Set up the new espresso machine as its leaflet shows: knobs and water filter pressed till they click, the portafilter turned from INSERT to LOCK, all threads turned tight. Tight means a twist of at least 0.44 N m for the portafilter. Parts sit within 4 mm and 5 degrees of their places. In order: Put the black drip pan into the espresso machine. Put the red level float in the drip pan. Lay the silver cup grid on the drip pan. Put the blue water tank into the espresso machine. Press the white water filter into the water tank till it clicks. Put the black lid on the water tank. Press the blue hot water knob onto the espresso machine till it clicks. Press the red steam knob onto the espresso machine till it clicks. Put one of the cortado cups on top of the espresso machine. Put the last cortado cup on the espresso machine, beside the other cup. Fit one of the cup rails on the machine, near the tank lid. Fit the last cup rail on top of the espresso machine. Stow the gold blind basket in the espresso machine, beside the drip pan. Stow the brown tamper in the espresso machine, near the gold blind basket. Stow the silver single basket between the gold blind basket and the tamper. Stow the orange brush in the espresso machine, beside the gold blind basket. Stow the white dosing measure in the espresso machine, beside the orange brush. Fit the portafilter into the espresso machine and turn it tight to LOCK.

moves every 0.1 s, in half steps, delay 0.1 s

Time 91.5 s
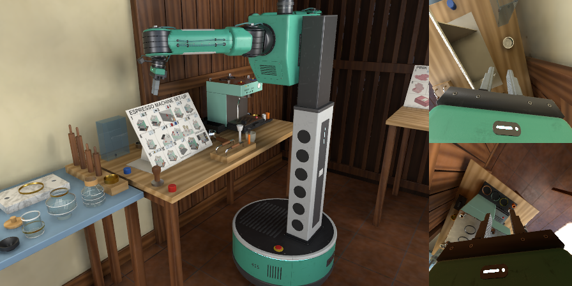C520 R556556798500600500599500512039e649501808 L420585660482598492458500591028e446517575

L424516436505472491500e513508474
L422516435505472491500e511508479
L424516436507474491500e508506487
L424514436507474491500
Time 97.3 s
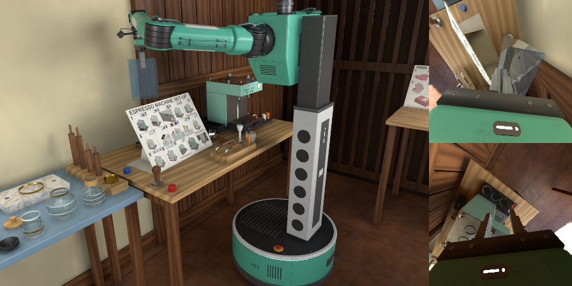C520 R556556798500600500599500512039e649501808 L416549658500600500467500594003e448508572

L594462552500544500500e487472535
L596466553500544500500
L598474553500544500500
L598480553500546500500
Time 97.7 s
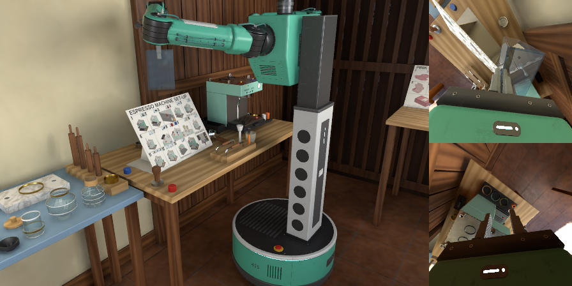C520 R556556798500600500599500512039e649501808 L433542668500600500494500600003e447504577

L598488555500546498500
L596496557500544498500e482480564
L593510558500540500500e481484570
L591522560502540500500e482490578
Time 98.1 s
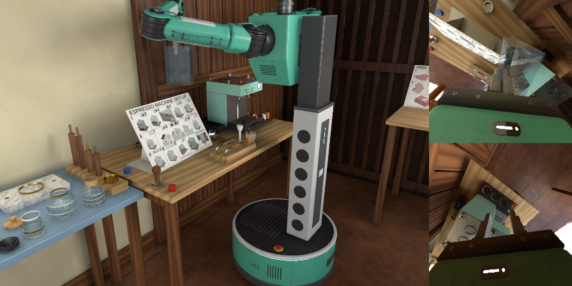C520 R556556798500600500599500512039e649501808 L455540681500600500530500596003e442500592

L585538561500536498500e481498582
L575550562500530498500e483506585
L565566559500524498500e485516583
L555578556502520500500e488526579
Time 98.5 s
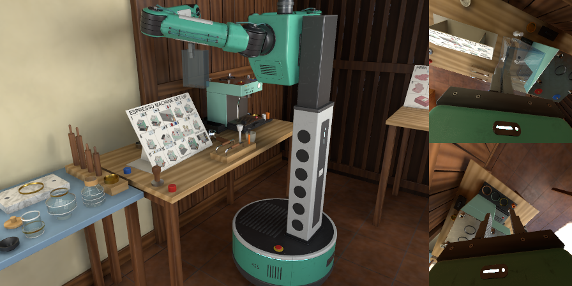C520 R556556798500600500599500512039e649501808 L472549694500600500552500586003e439500609

L544586550502514500500e491534573
L535590545500508498500e493540568
L527596542500506498500
L523598541
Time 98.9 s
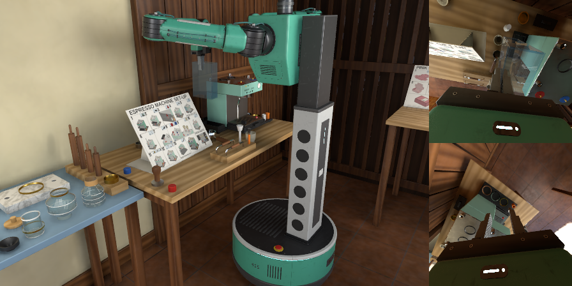C520 R556556798500600500599500512039e649501808 L480567705500600500559500580003e437508624

L523600541502502500500
L523598541502502500500
L521592539500504498500
L518584535e508546547
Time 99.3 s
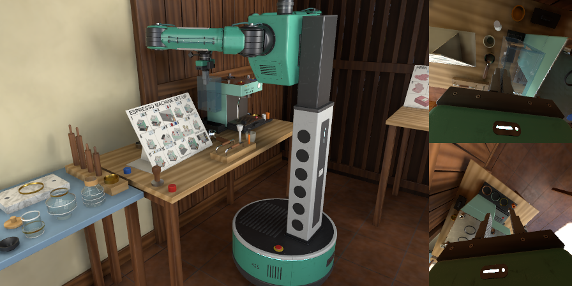C520 R556556798500600500599500512039e649501808 L485588714500600500562500579003e438519636

L511568522502502500500e508536533
L507552511e507528523
L502526502
L500510498
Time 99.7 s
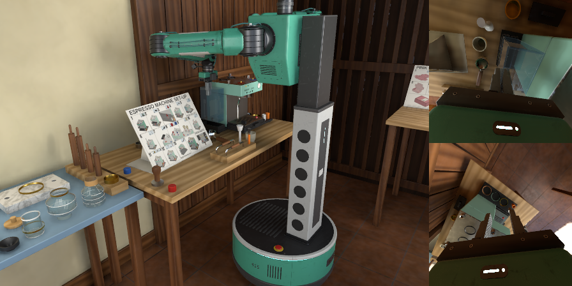C520 R556556798500600500599500512039e649501808 L487601719500600500563500578003e439524641

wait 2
L500496498
hold
L499496496
hold
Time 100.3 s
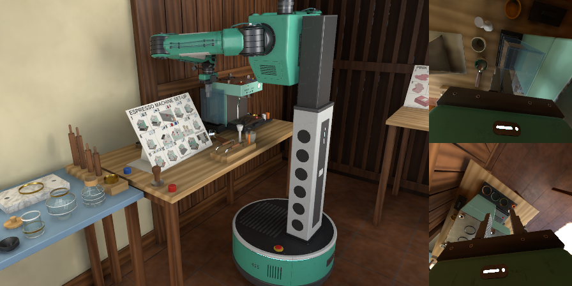C520 R556556798500600500599500512039e649501808 L487602719500600501563500578003e439525642

hold
hold
hold
L499498494504500499500
L497500492506500497500
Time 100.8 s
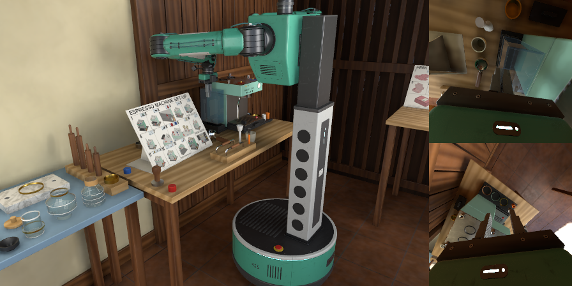C520 R556556798500600500599500512039e649501808 L487602718500600501563499578003e439525641

L495500489509500495500
L495500489508500497500
L495500489508500497500
L497500492508500497500
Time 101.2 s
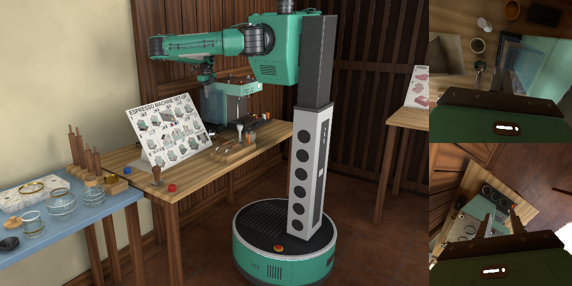C520 R556556798500600500599500512039e649501808 L486603717503600507563493578003e438527635

L495500491508500497500
L495500491508500497500
L497504492506500497500
L499506494504500499500
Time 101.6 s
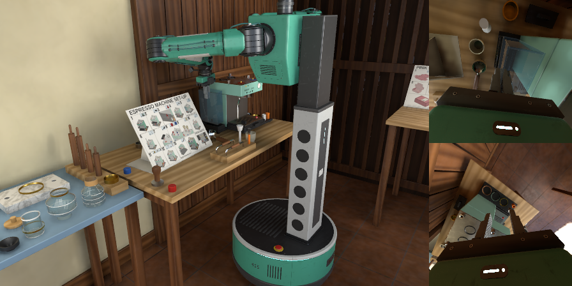C520 R556556798500600500599500512039e649501808 L485604715505599513562487577003e437528630

L499508496
L500508498
hold
L502498496502500498500
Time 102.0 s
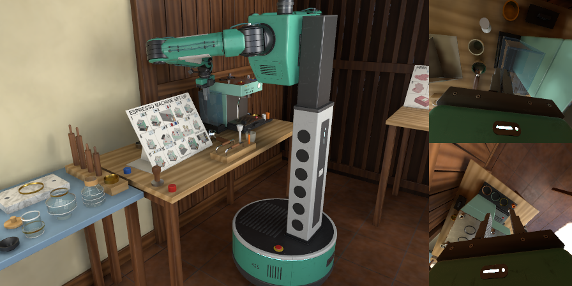C520 R556556798500600500599500512039e649501808 L485606715505599513562487577003e437529629

L503496494
L507496491
L509498489
L509498491
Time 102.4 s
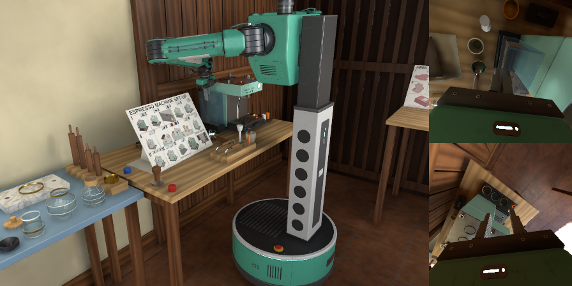C520 R556556798500600500599500512039e649501808 L486606714505599514562486577003e437529629

L505498495498502498500
L500500500495502493500
L496502501493500491500
L496502501493500491500
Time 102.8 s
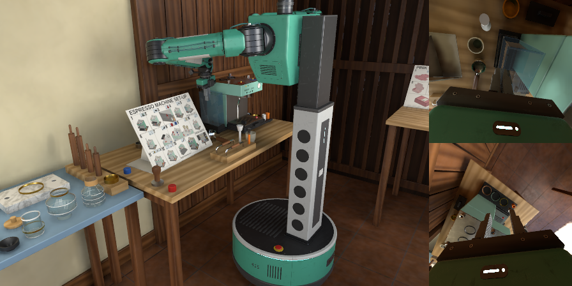C520 R556556798500600500599500512039e649501808 L486606715506599513562486577003e437530629

L496500499
L495498493
L493498489
L491498489
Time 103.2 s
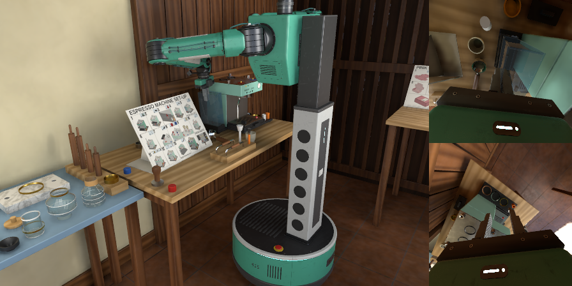C520 R556556798500600500599500512039e649501808 L484606715509599511562486577003e437530629

L497498494498500500500
L500496500496500501500
L505496505491500505500
L505496505491500505500
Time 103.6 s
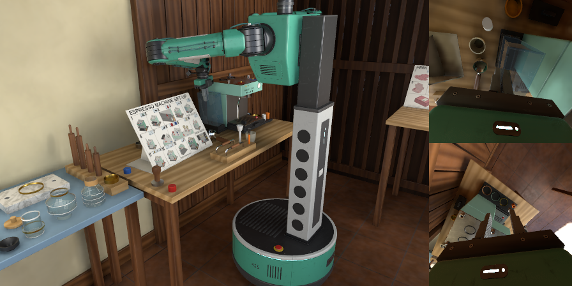C520 R556556798500600500599500512039e649501808 L484606715509599508562488577003e437530630

L506498503493500505500
L506498503493500505500
L506498503493500505500
L506496503493500505500
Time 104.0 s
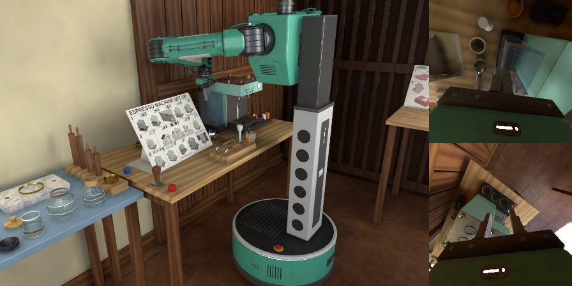C520 R556556798500600500599500512039e649501808 L485606716505600504563494578003e438529635

L508496503493500505500
L507496505493500505500
L506500503
L502504500498500502500
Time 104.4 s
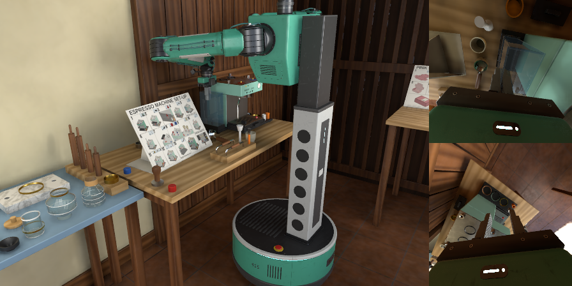C520 R556556798500600500599500512039e649501808 L487606718502600500563498578003e439528639

L502508500
L500510502
L500510500
L502508500
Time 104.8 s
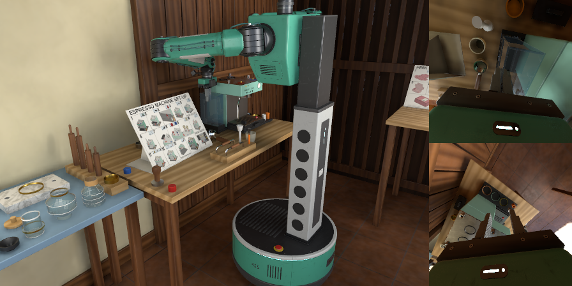C520 R556556798500600500599500512039e649501808 L487609719501600500563499578003e439530641

L502508498
L500508498
L500508498
L500506498
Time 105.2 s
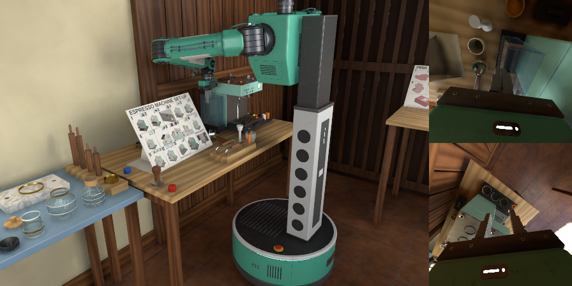C520 R556556798500600500599500512039e649501808 L487611719501600500563499578003e439531642

hold
hold
L500502498500500500512
hold
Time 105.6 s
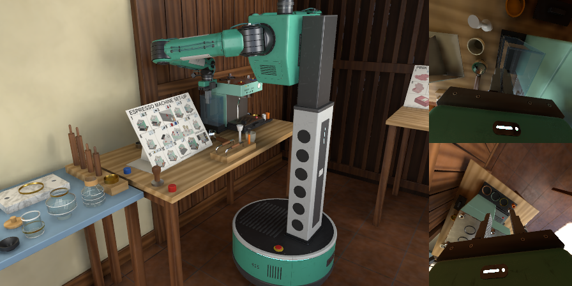C520 R556556798500600500599500512039e649501808 L487612719502600499563499578003e439531642

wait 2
L501498496
hold
L500494498
L500484498
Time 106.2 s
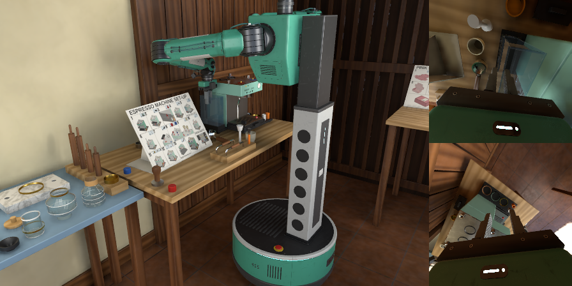C520 R556556798500600500599500512039e649501808 L487612719502600499563500578015e439531642

L500472498
L501462496e498476500
L501454496e498470500
L501448496
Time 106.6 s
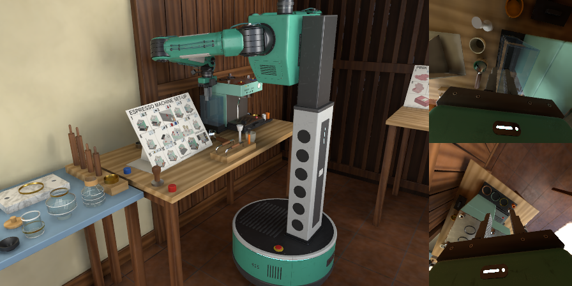C520 R556556798500600500599500512039e649501808 L487605719502600499563500578015e439527642

L500456498
L500476498
hold
hold
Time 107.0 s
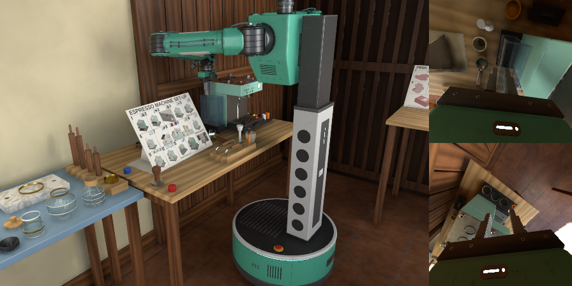C520 R556556798500600500599500512039e649501808 L487599719502600499563500578015e439524641

hold
hold
hold
L501500496
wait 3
L466488500502486502519
L429478501502474502500
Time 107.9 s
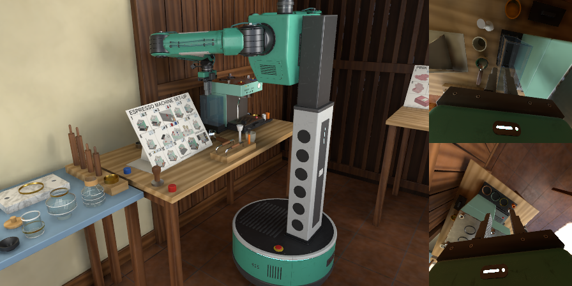C520 R556556798500600500599500512039e649501808 L486599719502600499562500578015e439524641

L409480502502470502500
L409492502500470502500
L423506502500472502500
L441516503502478502500
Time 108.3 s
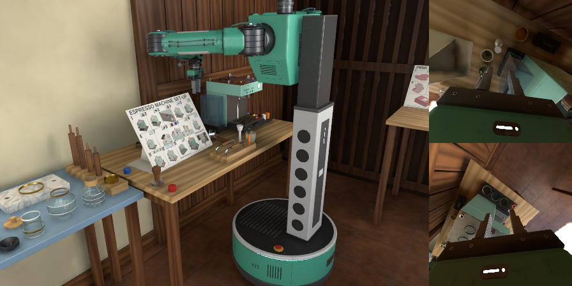C520 R556556798500600500599500512039e649501808 L468596720500600500544500590034e437522634

L466526500502486500500
L486530498500494500500
L498520498
L500506498
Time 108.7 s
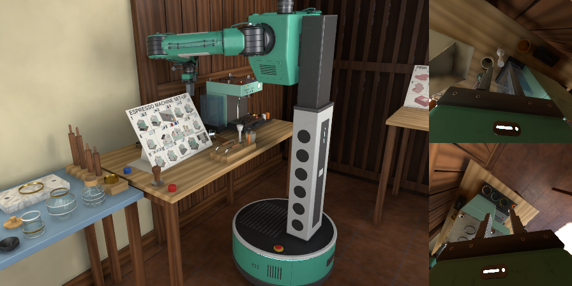C520 R556556798500600500599500512039e649501808 L461602720500600500535500593034e437525632

hold
hold
L500520498
L498540500
L498550500500498498500e503524508
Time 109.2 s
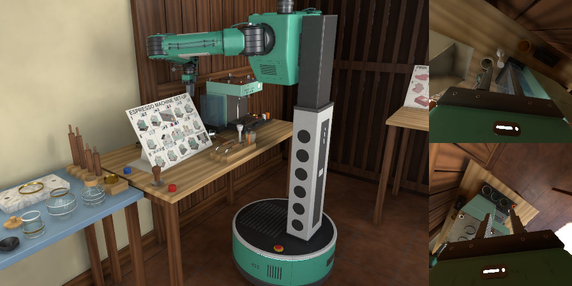C520 R556556798500600500599500512039e649501808 L461605720500600500536500593034e437528633

L496546499e503520508
L500540498500500500500
L502530498
L501524496
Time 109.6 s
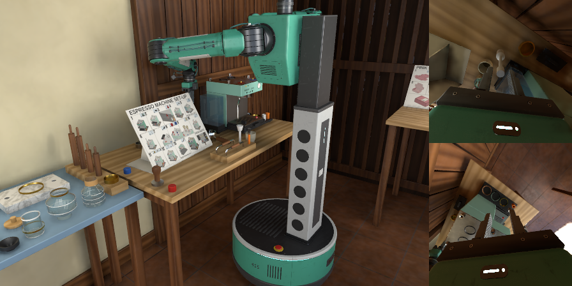C520 R556556798500600500599500512039e649501808 L461615721500600500535500594034e438531635

L501520496
L500512498
hold
hold
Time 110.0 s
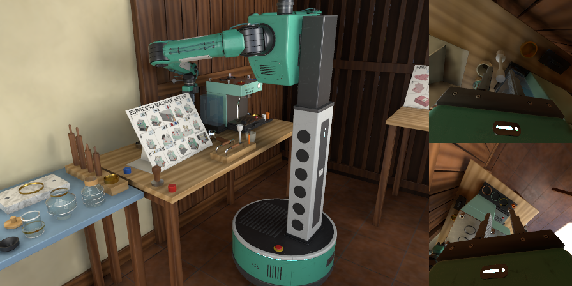C520 R556556798500600500599500512039e649501808 L461618720500600500535500594034e438533635

hold
hold
L501498496500500500466
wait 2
L500498498
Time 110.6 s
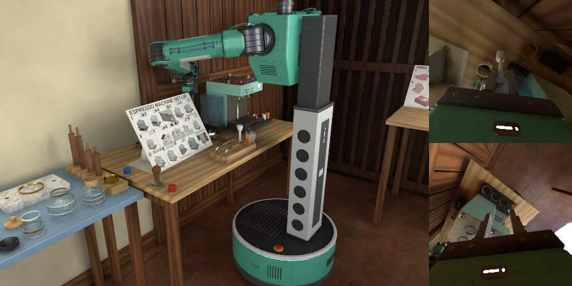C520 R556556798500600500599500512039e649501808 L461618720500600500535500594017e438533635

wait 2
L500482498
L500466498
L500454498
L502454496
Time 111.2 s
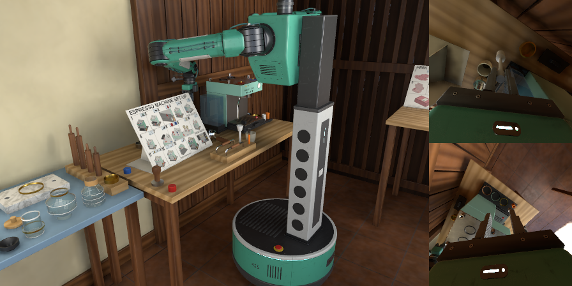C520 R556556798500600500599500512039e649501808 L461615721500600500535500594017e438531634

L502468496
L500488498
hold
hold
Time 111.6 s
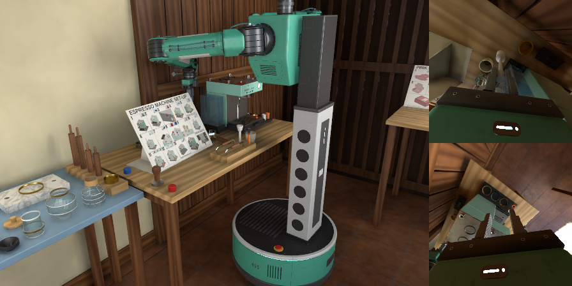C520 R556556798500600500599500512039e649501808 L461609720500600500535500594017e437528633

L502498496
R501490496e496490501 L502490496e500490502
R501474496e496476501 L501476496e500476502
R501458496e496462501 L500458498e500464502
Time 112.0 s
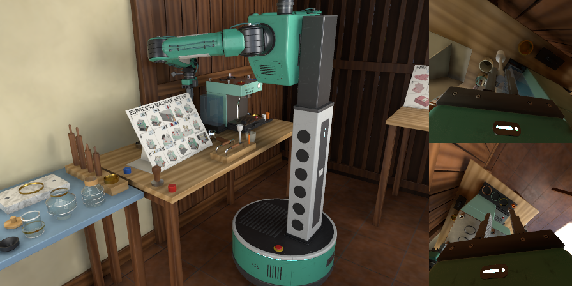C520 R556555798500600500599500512039e649500808 L461609720500600500535500594017e437528634

R502448496e496456501 L500446498e500456500
R502448496e496454501 L500448498e500454502
R500452498e494454501 L500452498e500456502
R498458498e494458501 L500460498e500462502
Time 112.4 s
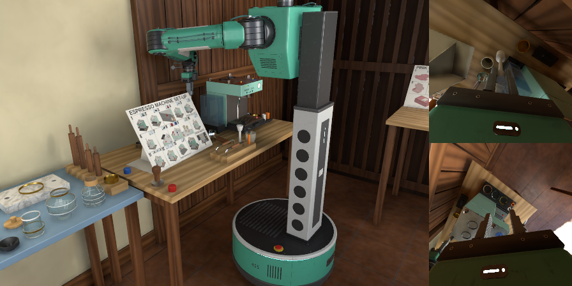C520 R557544798500600500599500512039e649490808 L461598720500600500535500594017e437516633

R500464498e494464501 L500464498e500468502
R501464496e496464501 L501466496e500468502
R501464496e496464501 L501464496e500466502
R501466496e496464503 L501466496e500468502
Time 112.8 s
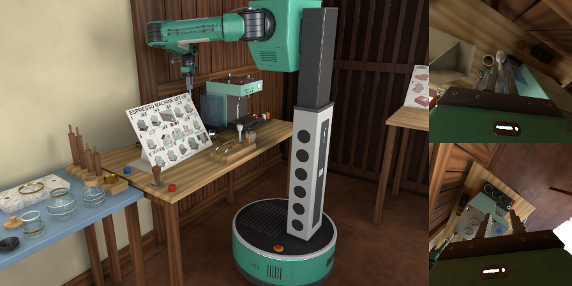C520 R556537798500600500599500512039e649482808 L461590720500600500535500594017e437509633

R501464496e496460503 L500464498e502466502
R500468498e496458503 L500468498e501464504
R500480498e496470501 L502480498
Re496490501
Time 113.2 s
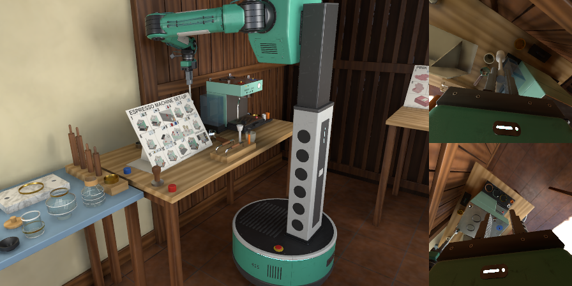C520 R556531798500600500599500512039e649476808 L461584720500600500535500594017e437503634

hold
R501496496
hold
L501496496
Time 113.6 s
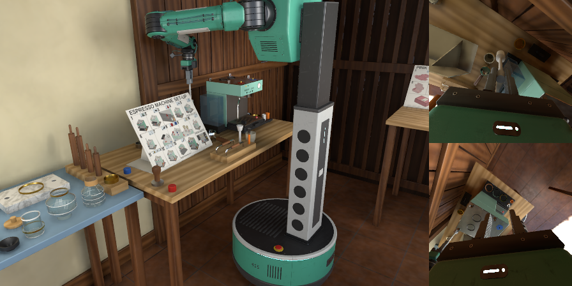C520 R556530798500600500599500512039e649475808 L461584721500600500535500594017e438502634

L509466489502490500500
L522424483502476500500
L539398481500462500500
L555398483498452500500
